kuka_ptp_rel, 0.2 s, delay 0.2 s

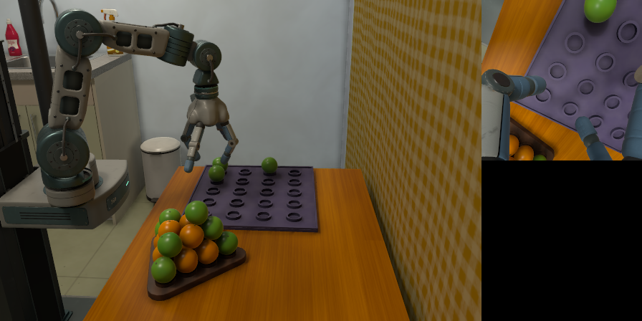R joints 65 -92 8 103 1 68 41, 446 8 146, 0 -1 -100, 97 -26 0, 58, tips 0 -39 158, 124 0 139, 0 39 158, -124 0 138. Torso joints 465. Base. Camera 650 -1096 580, -10 92 -37, 99 10 -3

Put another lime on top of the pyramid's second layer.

PTP_REL {A1 -5.15, A2 -0.49, A3 3.49, A4 -1.89, A5 -0.81, A6 -1.32, A7 8.63}
